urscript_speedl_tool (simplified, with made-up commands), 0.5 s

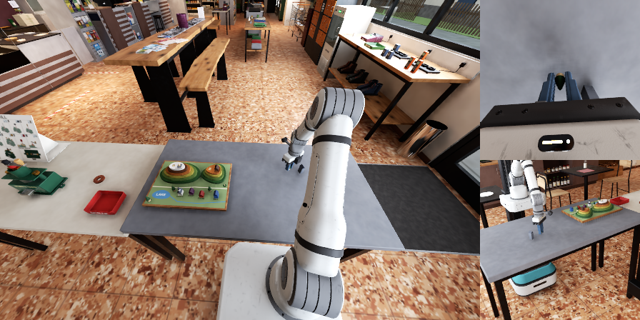R 283 714 586, 0 100 1, 82 -1 57, 17. Base. Camera 746, 0 74 67, 100 0 0

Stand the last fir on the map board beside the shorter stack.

speedl(in_tool([0.072, -0.234, -0.055, 0.00, 0.00, 0.00]), a=5)
rq_move(231)
set_base([0.000, 0.000, 0.000])
